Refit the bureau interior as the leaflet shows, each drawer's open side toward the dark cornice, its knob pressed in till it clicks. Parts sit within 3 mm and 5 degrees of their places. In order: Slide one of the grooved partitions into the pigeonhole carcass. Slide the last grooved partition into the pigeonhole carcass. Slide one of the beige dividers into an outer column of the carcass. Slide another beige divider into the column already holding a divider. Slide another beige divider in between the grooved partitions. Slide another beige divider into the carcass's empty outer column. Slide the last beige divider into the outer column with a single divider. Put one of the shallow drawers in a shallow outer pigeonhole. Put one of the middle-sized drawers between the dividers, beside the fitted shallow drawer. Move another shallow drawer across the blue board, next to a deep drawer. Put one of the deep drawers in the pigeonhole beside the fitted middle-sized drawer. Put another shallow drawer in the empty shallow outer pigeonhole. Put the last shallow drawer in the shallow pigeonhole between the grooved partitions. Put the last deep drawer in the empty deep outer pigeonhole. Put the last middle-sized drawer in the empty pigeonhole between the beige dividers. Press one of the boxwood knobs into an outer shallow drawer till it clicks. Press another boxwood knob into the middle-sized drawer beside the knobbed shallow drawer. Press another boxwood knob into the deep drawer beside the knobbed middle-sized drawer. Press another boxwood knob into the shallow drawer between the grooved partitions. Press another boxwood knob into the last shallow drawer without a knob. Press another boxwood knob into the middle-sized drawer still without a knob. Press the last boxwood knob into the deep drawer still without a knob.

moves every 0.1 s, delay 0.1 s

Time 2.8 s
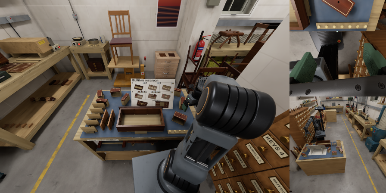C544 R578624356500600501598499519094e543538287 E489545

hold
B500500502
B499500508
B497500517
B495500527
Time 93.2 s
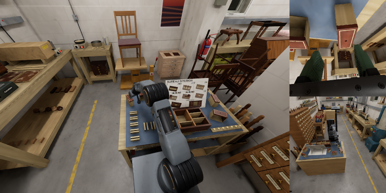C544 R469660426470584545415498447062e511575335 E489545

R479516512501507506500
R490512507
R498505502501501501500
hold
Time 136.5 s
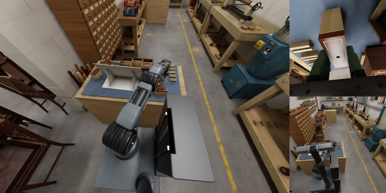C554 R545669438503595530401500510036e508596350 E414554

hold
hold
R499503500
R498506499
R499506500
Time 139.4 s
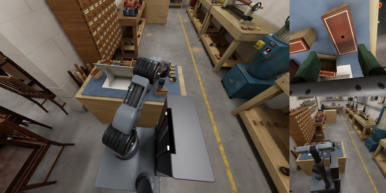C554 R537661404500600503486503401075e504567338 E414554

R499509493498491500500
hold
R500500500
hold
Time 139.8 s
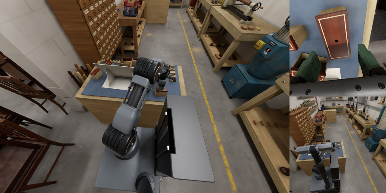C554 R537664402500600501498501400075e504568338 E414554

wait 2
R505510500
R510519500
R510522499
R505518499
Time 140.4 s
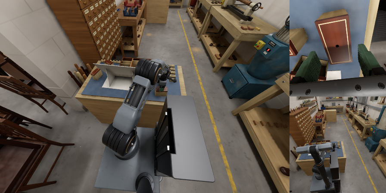C554 R539668402500600501497501400075e505571339 E414554

R502510500
hold
R500500500
R499500499500500500460
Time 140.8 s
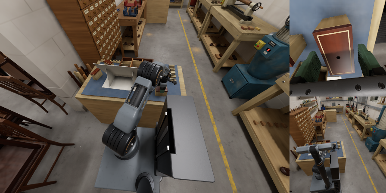C554 R540673402500600501497501400075e507574341 E414554

R500500500500500500460
R500500500500500500460
hold
hold
R500499500500500500460
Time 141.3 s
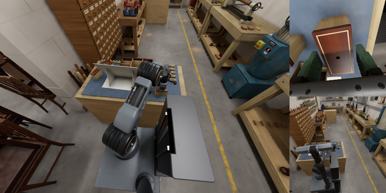C554 R540673402500600501497501400060e507574341 E414554

R500499500500500500460
R500500500500500500490
R500500500500500500490
R500500500500500500490
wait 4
R496485499500499500500
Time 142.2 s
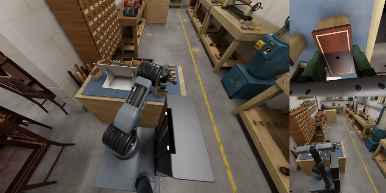C554 R540673402500600501497501400056e507574341 E414554

R490470498500497500500
R480461497500493500500
R471460495500490500500
R464461495500488500500
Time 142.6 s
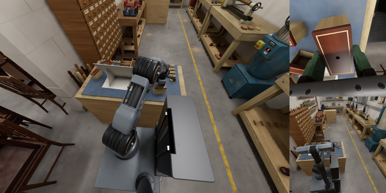C554 R532658400500600501507501400056e501562335 E414554

R460463494499487500500
R459466493499486500500
R458467493500486501500
R458467493500486501500
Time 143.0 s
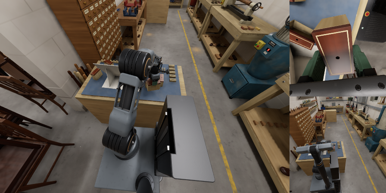C554 R515643398500600501527501404056e490551327 E414554

R457467493499486500500
R457468494499485500500
R457468494500485501500
R457468493500485501500
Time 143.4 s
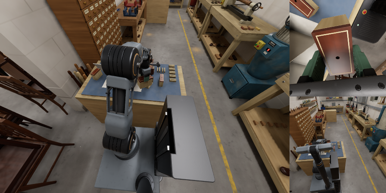C554 R499631395500600501545500411056e483545321 E414554

R457469492500485500500
R455472491500484500500
R453477490499483501500
R451484487499481501500
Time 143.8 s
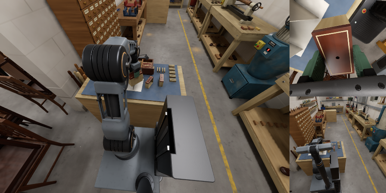C554 R479618392500600501564501423056e476540312 E414554

R450490485500479500500
R449497483500478500500
R449502481500478501500
R450505480500478501500
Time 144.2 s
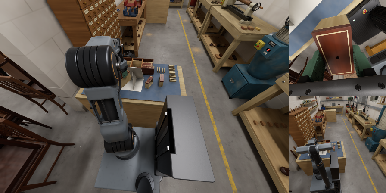C554 R458615385500600501585500447056e471538305 E414554

R451506480500477500500
R451506479500477500500
R451506477499477501500
R453505473499476501500
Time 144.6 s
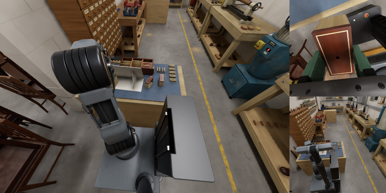C554 R436617375500600501598500478056e466537301 E414554

R456504469500476500500
R459502465500476500500
R462501462500475501500
R464501460500475501500
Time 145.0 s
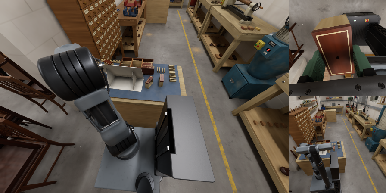C554 R418618361500600501599500514056e463536297 E414554

R465500459499476500500
R467500458499476500500
R468500456499475500500
R472499454500474501500
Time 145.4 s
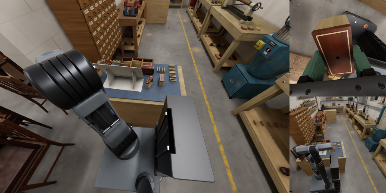C554 R403619343500600501587500549056e462535292 E414554

R475499453500474501500
R480500450499474500500
R483500449499474500500
R487500448499474500500
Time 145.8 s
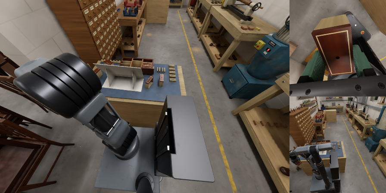C554 R392618319500600501558500581056e463535286 E414554

R490500447499473500500
R491500447500473500500
R491500449500475500500
R492500457499479500500
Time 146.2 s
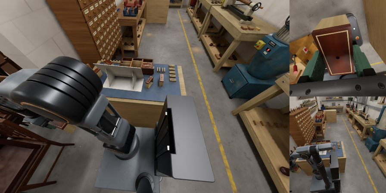C554 R388618299500600501527499596056e465534283 E414554

R494500468499484500500
R496500482499491501500
hold
R500500500500499500500
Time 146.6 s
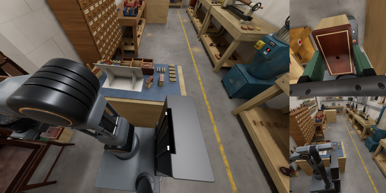C554 R386618288499600500508500600056e465534282 E414554

hold
hold
E501500
E515498
E540495
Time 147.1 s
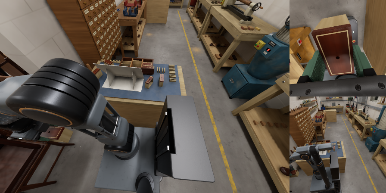C554 R386619288499600500507500600056e465534282 E414554

E573490
E604486
E629483
E646481
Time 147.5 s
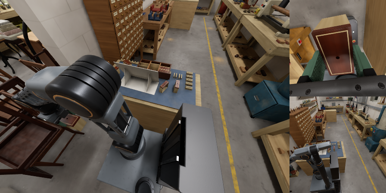C552 R403619315499600500532500595056e477535289 E429552

E652480
E647480
R500499500 E632482
E608486
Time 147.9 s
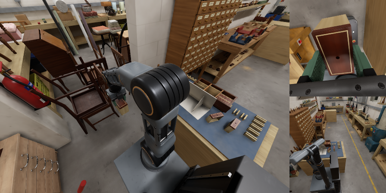C548 R469620356500600501582500557056e513536291 E466548

E575490
hold
hold
hold
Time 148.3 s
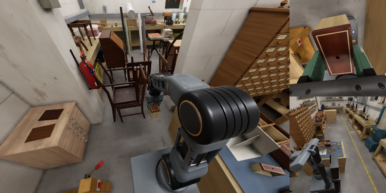C545 R517621359500600501598500521056e533537282 E488545

hold
hold
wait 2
B498500500
B492500500
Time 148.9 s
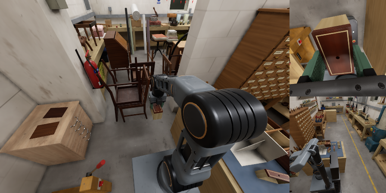C544 R519621358500600501598500519056e534537281 E489544

B481500499
B470500498
R500499498 B460500497
B451500497
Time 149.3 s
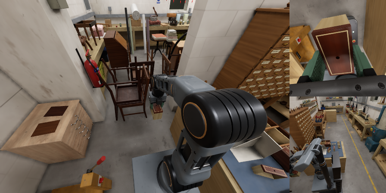C544 R519621358500600501598500519056e534537281 E489544

B443500497
B438500496
B436500496
B435500496
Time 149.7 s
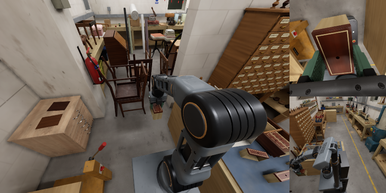C544 R519621358500600501598500519056e534537281 E489544

B435500496
B437501495
B442501496
B450500499
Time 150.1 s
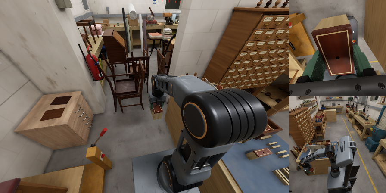C544 R519621358500600501598500519056e534537279 E489544

B458500500
B468500499
B479500498
B491500500
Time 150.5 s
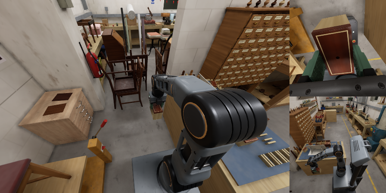C544 R519621358500600501598500520056e534537281 E489544

B497500501
B495500505
B491500509
B486500512
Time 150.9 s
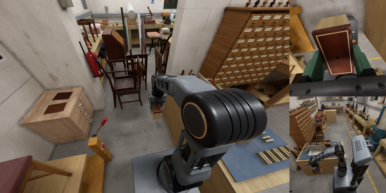C544 R519621358500600501598500519056e534537280 E489544

B482500515
B478500519
B473500523
B469499526
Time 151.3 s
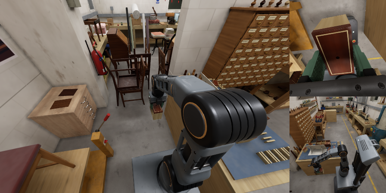C544 R519621358500600501598500519056e534537281 E489544

B465499530
B461499532
B457499533
B454498537
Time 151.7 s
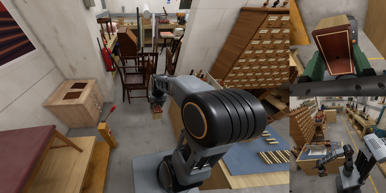C544 R519621358500600501598500519056e534537281 E489544

B451498541
B448498543
B444498544
B441497548
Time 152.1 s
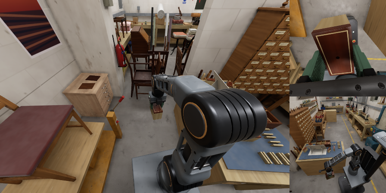C544 R519621358500600501598500519056e534537281 E489544

R499499499 B439497550
B436497551
B434497552
B432496555
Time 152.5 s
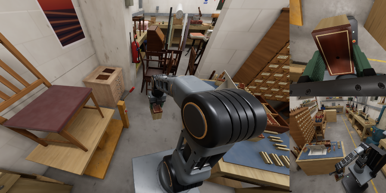C544 R519621358500600501598500519056e534537277 E489544

B430496557
B428496556
B428496557
B426496559
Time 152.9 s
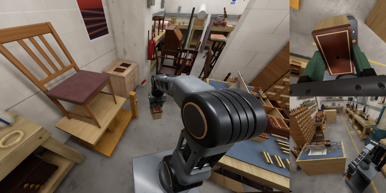C544 R519621358500600501598500519056e534537281 E489544

B426496560
B425496560
B425495561
B425495561
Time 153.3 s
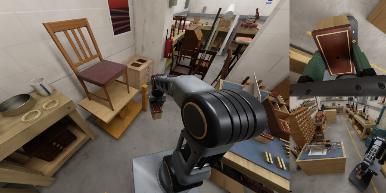C544 R519621358500600501598500519056e534537281 E489544

B425495559
B425496558
B427496558
B428495559
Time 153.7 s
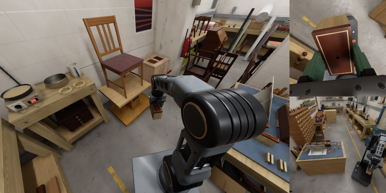C544 R519621358500600501598500519056e534537281 E489544

B429495558
B430496554
B431496552
B434496553
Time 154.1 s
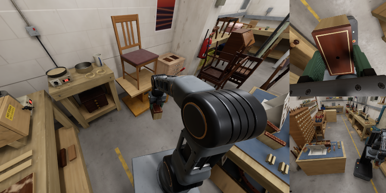C544 R519621358500600501598500519056e534537281 E489544

B436496551
B439497547
R501500501 B441497545
B444497544
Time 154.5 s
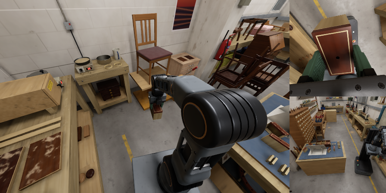C544 R519621358500600501598500519056e534537281 E489544

B447497541
B451498537
B454498534
B458498532
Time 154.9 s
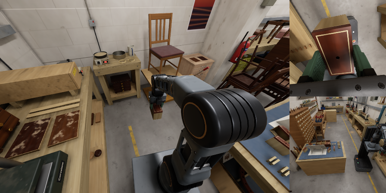C544 R519621358500600501598500519056e534537281 E489544

B461498529
B465499524
B469499520
B473499518
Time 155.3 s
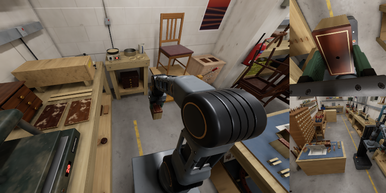C544 R519621358500600501598500519056e534537281 E489544

R501500500 B477499515
B482500511
B486500508
B490500507
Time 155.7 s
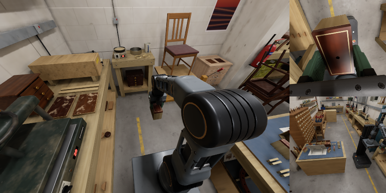C544 R519621358500600501598500520056e534537281 E489544

B494500505
hold
B497500504
B493500508
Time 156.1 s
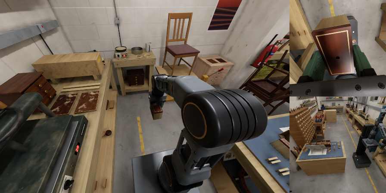C544 R519621358500600501598500519056e534537281 E489544

R500499499 B488500511
B484500513
B480500515
B476499518
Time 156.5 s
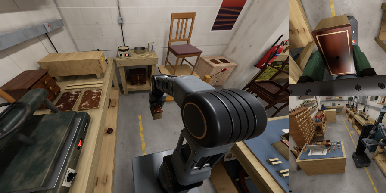C544 R519621358500600501598500519056e534537281 E489544

B471499521
B467499523
B463499525
B459499530
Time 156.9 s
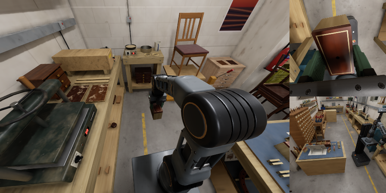C544 R519621358500600501598500519056e534537281 E489544

B456499533
B452499537
B449498540
B446498543
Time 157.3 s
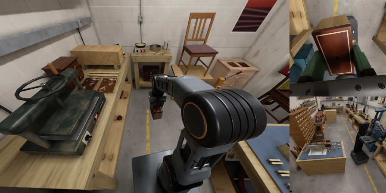C544 R519621358500600501598500519056e534537281 E489544

R499500500 B443498545
B440498547
R500499499 B437497551
B435497553
